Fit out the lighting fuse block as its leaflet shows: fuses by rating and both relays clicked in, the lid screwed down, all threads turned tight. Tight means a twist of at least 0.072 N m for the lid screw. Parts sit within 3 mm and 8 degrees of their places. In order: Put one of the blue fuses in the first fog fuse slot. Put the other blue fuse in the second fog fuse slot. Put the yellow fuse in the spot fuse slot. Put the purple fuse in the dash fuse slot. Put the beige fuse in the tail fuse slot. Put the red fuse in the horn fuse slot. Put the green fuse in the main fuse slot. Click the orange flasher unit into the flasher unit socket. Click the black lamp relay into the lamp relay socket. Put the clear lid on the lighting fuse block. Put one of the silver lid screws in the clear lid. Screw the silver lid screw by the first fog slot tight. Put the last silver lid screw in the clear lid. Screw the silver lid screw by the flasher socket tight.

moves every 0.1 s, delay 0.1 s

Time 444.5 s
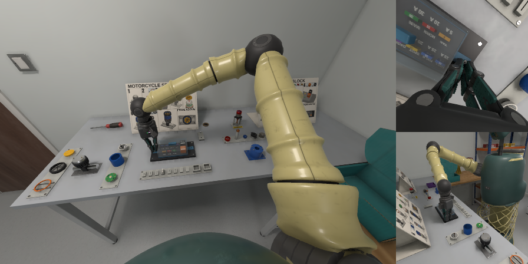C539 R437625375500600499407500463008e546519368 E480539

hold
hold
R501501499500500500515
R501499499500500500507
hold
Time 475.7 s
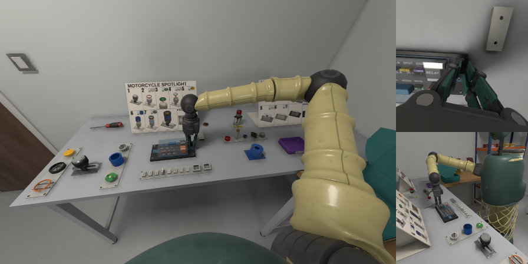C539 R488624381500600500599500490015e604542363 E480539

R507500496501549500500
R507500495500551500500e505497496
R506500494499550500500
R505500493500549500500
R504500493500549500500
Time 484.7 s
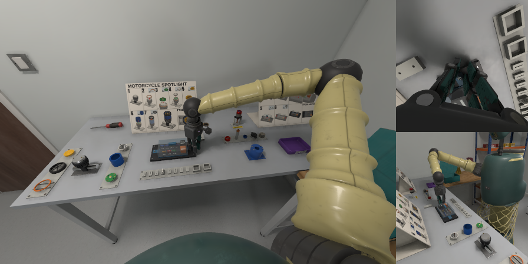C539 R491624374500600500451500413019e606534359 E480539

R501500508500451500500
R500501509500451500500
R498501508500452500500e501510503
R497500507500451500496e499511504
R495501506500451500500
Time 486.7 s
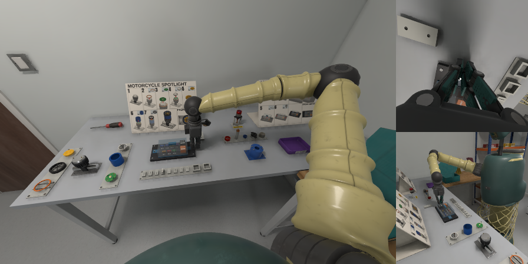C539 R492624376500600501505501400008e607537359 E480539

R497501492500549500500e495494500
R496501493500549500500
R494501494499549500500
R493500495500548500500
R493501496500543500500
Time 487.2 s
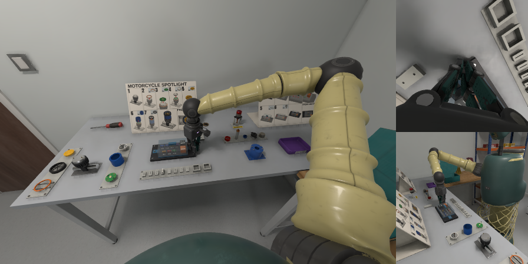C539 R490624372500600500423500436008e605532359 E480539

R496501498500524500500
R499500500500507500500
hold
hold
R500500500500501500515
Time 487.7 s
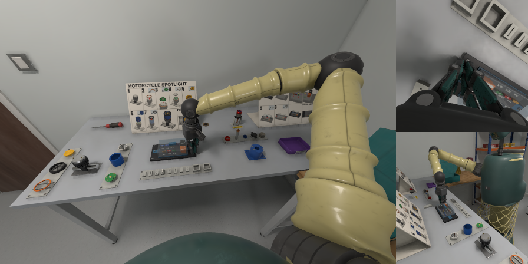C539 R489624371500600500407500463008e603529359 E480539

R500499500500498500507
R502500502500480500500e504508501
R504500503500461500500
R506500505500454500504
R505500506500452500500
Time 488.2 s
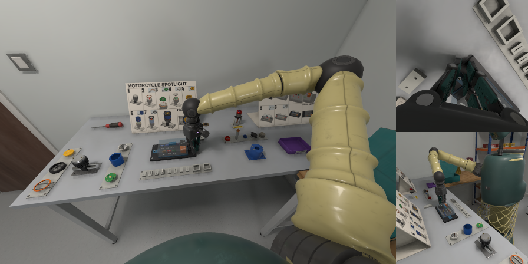C539 R491624372500600500428500431015e605531358 E480539

R503500507500451500500e505512502
R502500508500451499500e504512503
R501500509500452500500
R499500508500452500500
R497500507500451500500
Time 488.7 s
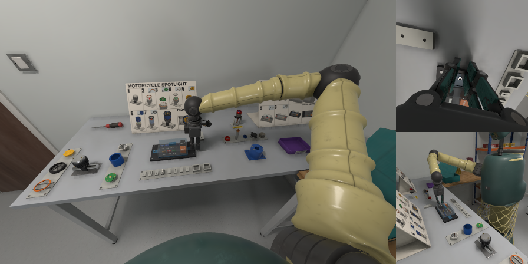C539 R492624377500600500512500401019e607537359 E480539

R496500507500451500496
R495501507500450500500e497509505
R494500505500449500500e496509505
R492500504500449500500e495507505
R492500503500451500500e494506505
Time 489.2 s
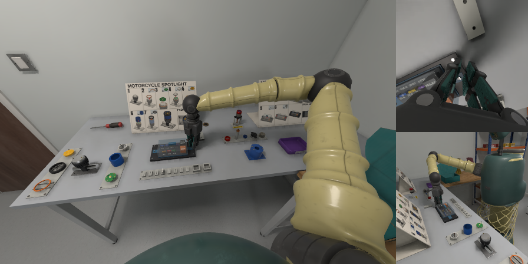C539 R490624380500600500588500452015e606541361 E480539

R494501502500466500500
R498501500500487500485
R502500498501514500500
R505501497501537500500
R507500496500548500500
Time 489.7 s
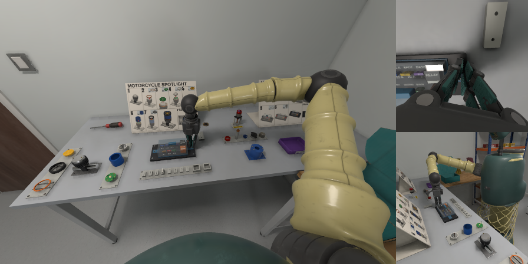C539 R489624381500600500596500473008e605542362 E480539

R507501494500551500500e505496496
R506501494500552500500e505496496
R504501493500551500500e503493496
R503501492499549499500e500493497
R501501492499548499500e499493498
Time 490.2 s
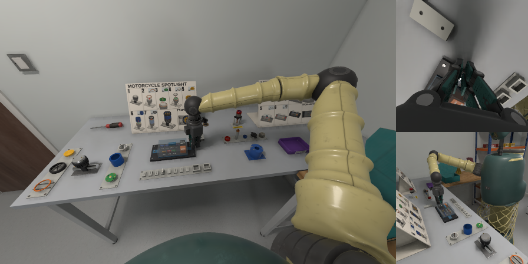C539 R492624378500600501533501406008e607539360 E480539

R500501492500549500500e498492498
R499501492500550500500e497491498
R497501492499549500500e495491499
R495500493499548499500e493492501
R494500494500549499500e491490501
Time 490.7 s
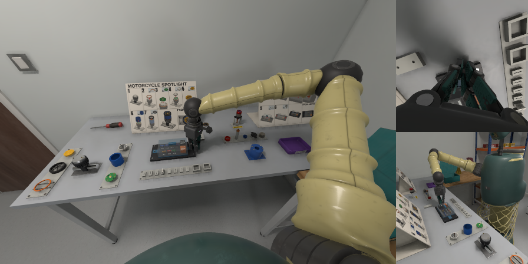C539 R491624373500600500445500416008e607535359 E480539

R493501495500549500500
R495500497500536500500
R497500498500517500515
R501499501500492500507
R505500503499468500500
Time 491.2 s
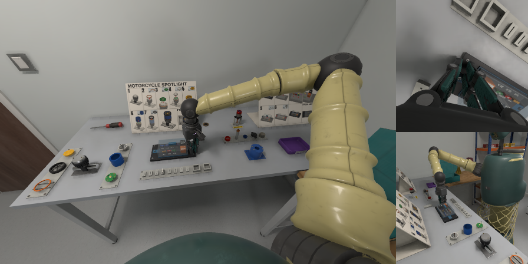C539 R489624372500600500408501461017e603530359 E480539

R505500504499455500503
R505500505500452500500
R504500506500452500500e509512501
R502500507500452500500e506513502
R501500509500452500500e504511502
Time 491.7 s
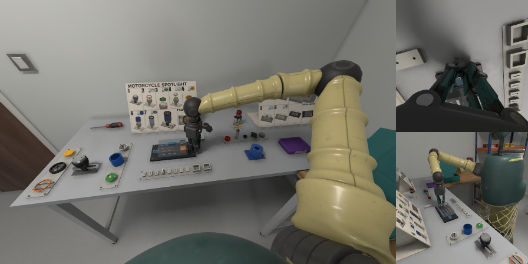C539 R492624374500600500468500405018e606535359 E480539

R500501508500452500500
R498500508500451500500
R497501507500451500496
R495501506500451500500
R494500505500451500500e496508505
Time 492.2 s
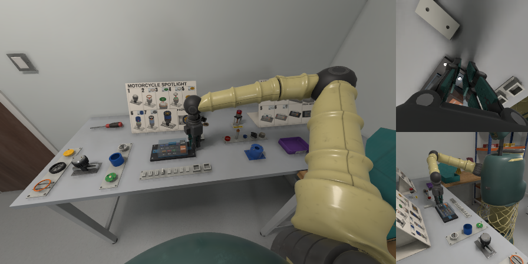C539 R491624379500600500557500418014e607539360 E480539

R493500505500450500500e495509506
R492501504500449500500e494508506
R493501502500458500500
R496500500500478500500
R500501499500503500486
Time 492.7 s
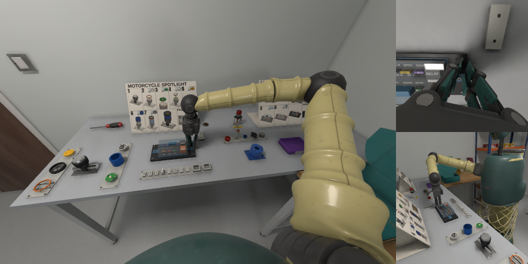C539 R488624381500600500599500489014e605543363 E480539

R504501498500529500500
R507501497501546500500
R507502496501550499500
R506503494500551499500e504497497
R505503492500551500500
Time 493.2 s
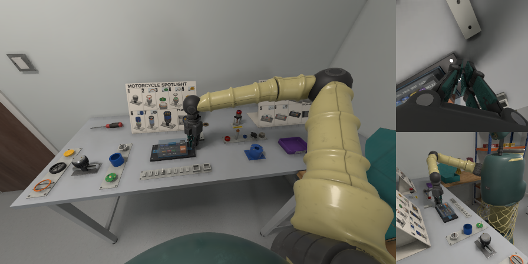C539 R491624380500600501572500431008e606540361 E480539

R503504492500550500500
R501504492499549500500
R499504491499549499500
R498504491500550499500e496493500
R497504492500550500500e495494500
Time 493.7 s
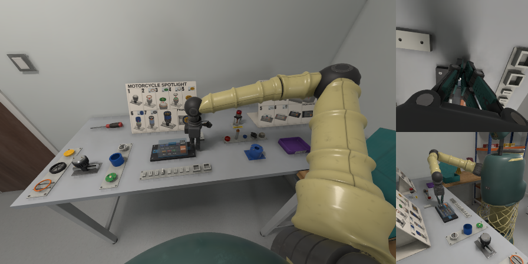C539 R492625376500600500487500401008e607537359 E480539

R496504493499550500500e494492500
R495504494499549499500e491491501
R493504495499549499500e489490502
R494504496499544500500e490490501
R496504498500525500500e495495501
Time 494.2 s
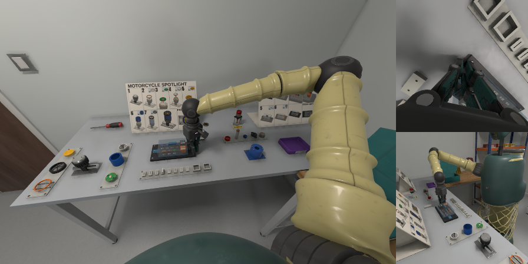C539 R490624372500600500414500450008e604532359 E480539

hold
R500504499499502500500
hold
hold
R500501500499500499514
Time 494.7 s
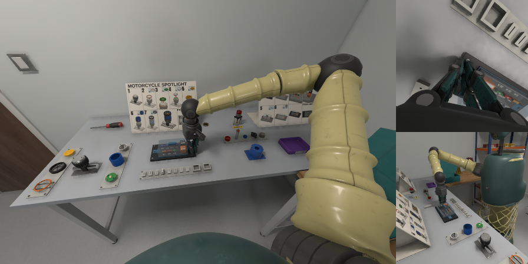C539 R489624372500600501407500463008e603530359 E480539

R500499500499500499507
hold
hold
hold
hold
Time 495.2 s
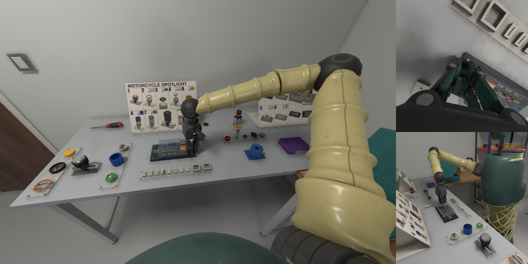C539 R489624372500600500407500463015e603530359 E480539

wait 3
R499492499
R499483499
R499473499
R500467500500500500540
R500461501500500500540
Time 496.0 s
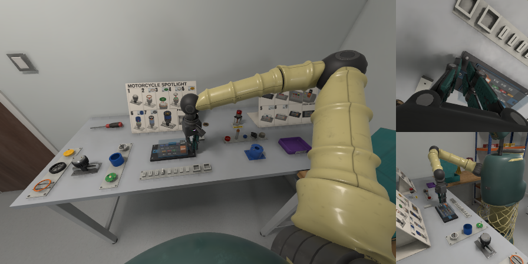C539 R489617371500600500407500463015e604527357 E480539

R500457500500500500540e506487490
R499459500500500500540e504489492
R499465500500500500540
R499475500500500500540
R500484500499500499518
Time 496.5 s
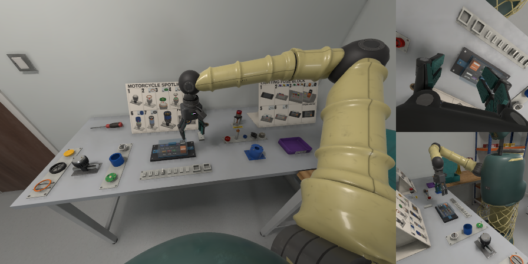C539 R489596371500600500407500463094e606520352 E480539

R500492500
R500498500500500500500
hold
hold
hold
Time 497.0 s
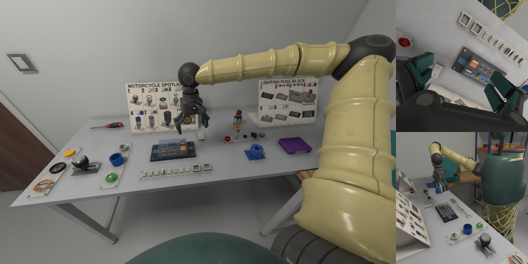C539 R489592372500600500407500463112e607519351 E480539

hold
hold
hold
hold
hold
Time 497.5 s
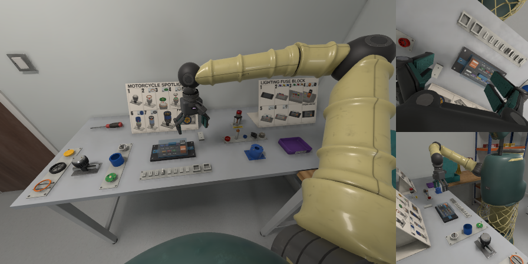C539 R489592371500600500407500463112e607519351 E480539

hold
hold
hold
hold
hold
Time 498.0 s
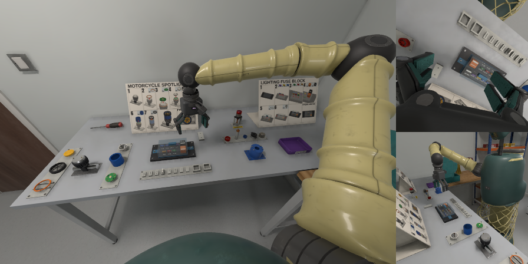C539 R489592371500600500407500463112e607519351 E480539

done
